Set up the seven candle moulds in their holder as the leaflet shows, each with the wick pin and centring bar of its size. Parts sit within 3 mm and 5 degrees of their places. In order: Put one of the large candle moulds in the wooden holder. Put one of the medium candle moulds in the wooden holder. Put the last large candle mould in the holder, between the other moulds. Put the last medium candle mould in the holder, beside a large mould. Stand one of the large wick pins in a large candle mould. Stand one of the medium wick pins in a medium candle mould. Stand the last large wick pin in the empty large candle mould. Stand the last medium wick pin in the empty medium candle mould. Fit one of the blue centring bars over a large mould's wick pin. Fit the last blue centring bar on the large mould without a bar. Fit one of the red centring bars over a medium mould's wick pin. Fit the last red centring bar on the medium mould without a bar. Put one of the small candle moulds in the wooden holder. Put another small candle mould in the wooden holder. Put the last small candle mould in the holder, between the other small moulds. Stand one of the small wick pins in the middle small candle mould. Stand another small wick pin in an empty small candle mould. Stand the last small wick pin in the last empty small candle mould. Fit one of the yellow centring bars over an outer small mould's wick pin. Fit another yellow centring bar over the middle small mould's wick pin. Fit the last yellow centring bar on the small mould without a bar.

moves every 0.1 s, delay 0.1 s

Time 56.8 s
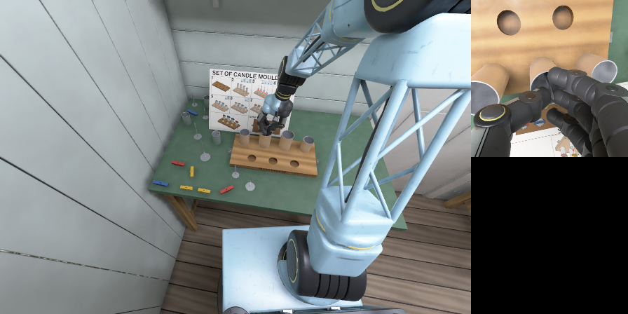C555 R537656401485599504406484529000t500491676i530506677m500513678r470507677e553510312

hold
Rt500501500m500496499
Rt500501500i500500501m500499500
Rt500500499i500499500m500501500
Rt500500499i500501500
Rt500499500m500501500r500501500
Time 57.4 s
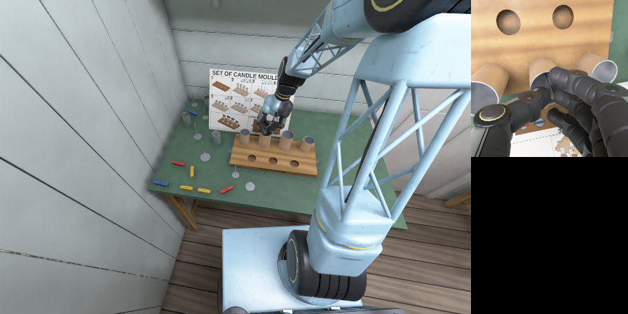C555 R537656401485599505406484529001t500490676i530507677m500515679r470508677e553510313

Rt500498500i500503500m500501500r500502500
Rt500496500i500504500m500504500r500504500
Rt500491500i500508500m500507499r500508500
Ri500507501r500507501
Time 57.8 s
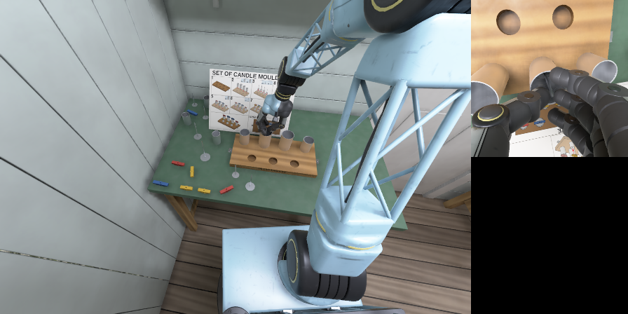C555 R537656401485599505406484529005t500488676i530510677m500516679r470511677e553510312

Rm500503500
Ri500503501m500500501
Rm500498500
Rm500497500
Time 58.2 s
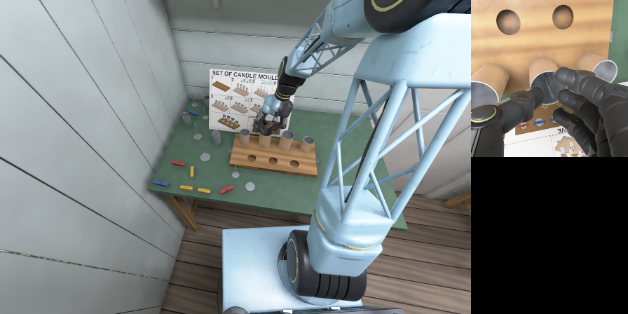C555 R537656401485599505406484529016t500481676i530516678m500520678r470516678e553510312

Rm500497500
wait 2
R500490500
R497481500t500499500i500502500m500501500r500502500
R486478502t500497500i500504500m500503500r500504500
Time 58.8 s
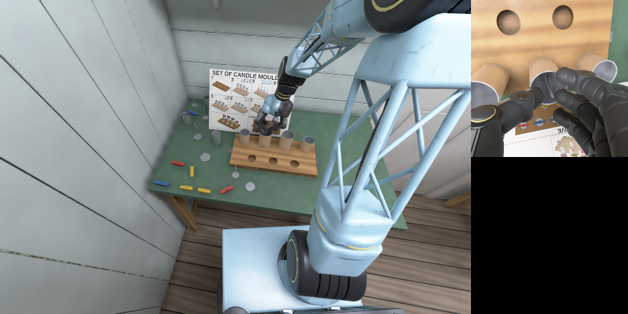C555 R537655401485599505406484529014t500481676i530517678m500517678r470516678e553509311

R472483505
R456490510
R444495511
R438501512t500499500
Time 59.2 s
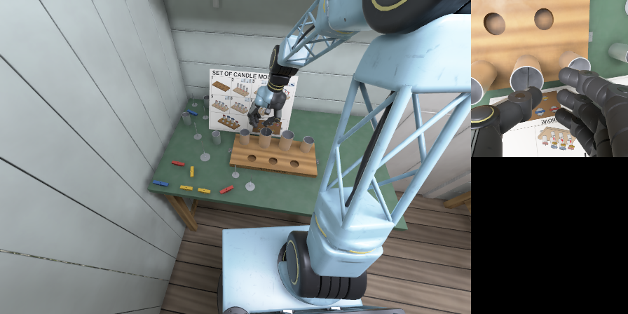C555 R524647404485599505406484529019t500478676i530520678m500520678r470520678e548509311

R437504512
R437504512
R436504512
R436504512
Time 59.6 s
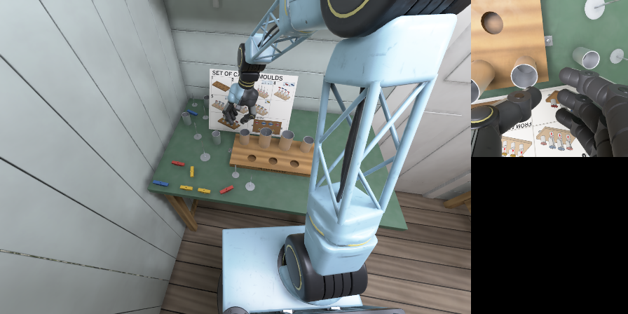C555 R501648408486599504406485529020t500477676i530520678m500520678r470520678e541512317

R437505512
R437505512
R438506512
R442508511
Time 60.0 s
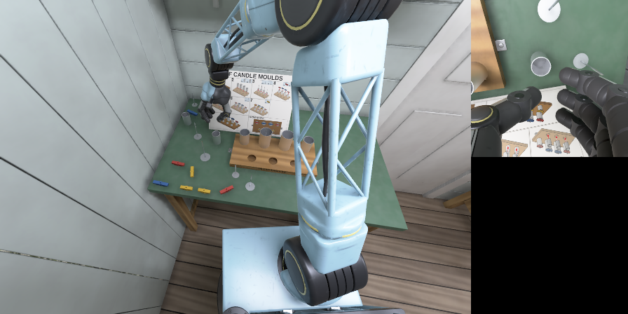C555 R471650414486599504406485529020t500477676i530520678m500520678r470520678e526520328

R450510510e472517515
R465513507e478514512
R479514504e487510509
R492509502e495505504
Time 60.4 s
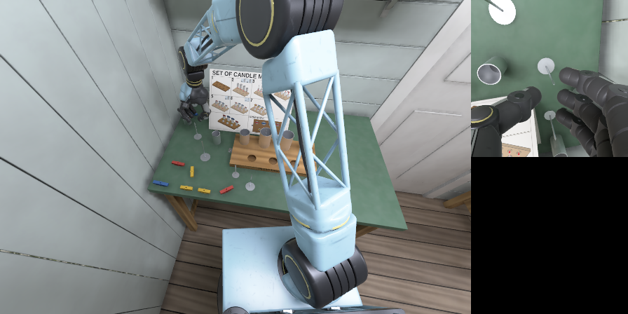C555 R452655417486599504405485529020t500477676i530520678m500520678r470520678e517527334

Re500501501
hold
R501499500500500501500
hold
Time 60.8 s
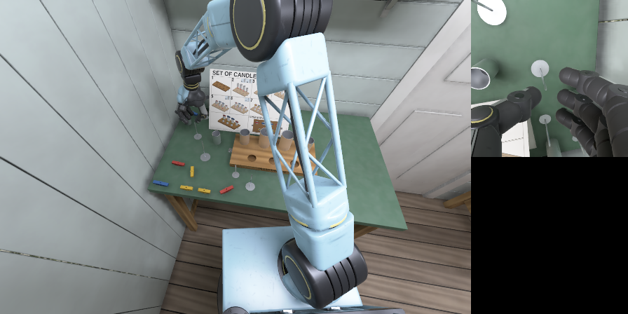C555 R451657418485599505406485529020t500477676i530520678m500520678r470520678e517527334

hold
R501508501t500502500i500498500m500497500r500498500
R502516503t500506500i500495500m500494500r500495500
R502521503
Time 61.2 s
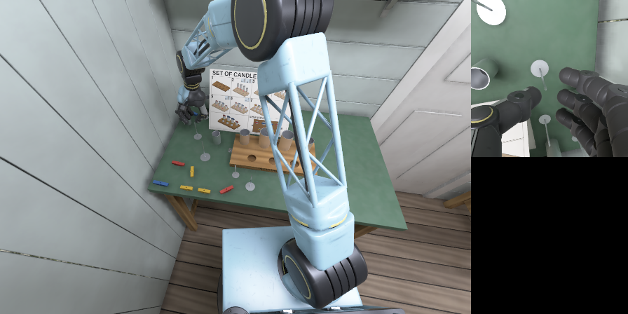C555 R451659418485599505406484529018t500478676i530520678m500519678r470520678e516528336

R501518501t500506500i500495500m500494500r500495500
R500511499t500506500i500495500m500494500r500495500
R500504500t500505500i500495500m500494500r500495500
Rt500505500i500495500m500494500r500495500
